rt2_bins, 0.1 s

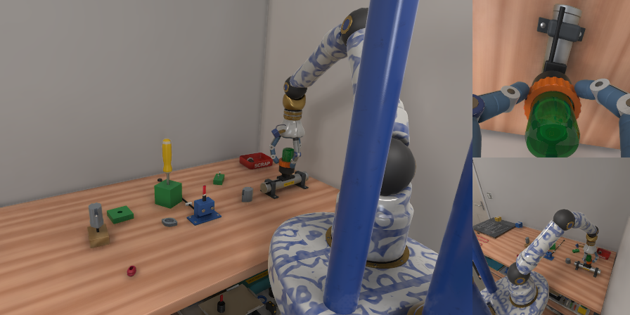R 562 -91 111, 1 0 -100, 100 -3 1, 55, tips 0 -34 147, 32 17 147, -31 19 147. Base. Camera -394 461 506, 88 -33 -34, -34 -94 4

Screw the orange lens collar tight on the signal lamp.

0 128 128 128 128 128 92 187 128 132 127 122 125 126 134 125 126 128 128 128
